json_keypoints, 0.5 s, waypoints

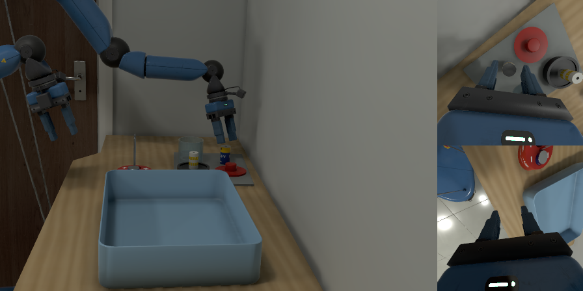R 348 -117 183, 32 12 -94, 90 27 34, 46. L 645 367 95, 32 -13 -94, -36 -93 0, 50. Base. Camera 1175 -1358 561, -30 92 -26, 95 32 5
{"right": {"points": [309.8, -131.4, 296.1, 318.7, -126.0, 172.1, 378.1, -108.1, 194.8]}, "left": {"points": [607.6, 382.2, 207.6, 632.7, 334.4, 94.9, 658.3, 399.5, 94.6]}, "base": [0.0, 0.0, 0.000]}

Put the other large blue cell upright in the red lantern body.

{"right": {"points": [310.0, -131.4, 296.1, 318.9, -125.9, 172.1, 378.3, -108.0, 194.7]}, "left": {"points": [607.5, 381.4, 184.3, 632.8, 333.6, 71.6, 658.3, 398.9, 71.4]}, "base": [-0.2, 0.0, 0.000]}
